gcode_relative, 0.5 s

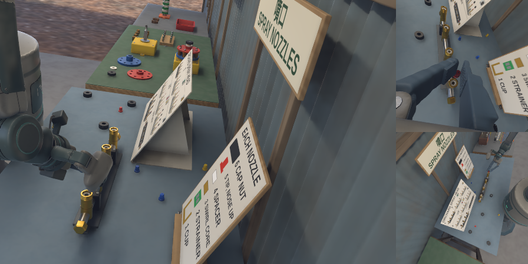R 318 -364 978, 51 56 -65, 80 -58 13, 9. Base. Camera 317 -1025 1460, 29 83 -48, 96 -24 16

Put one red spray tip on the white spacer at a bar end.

G91 G1 X-2.3 Y-12.3 Z-30.2 A0.0 B0.0 C0.0 S6.9
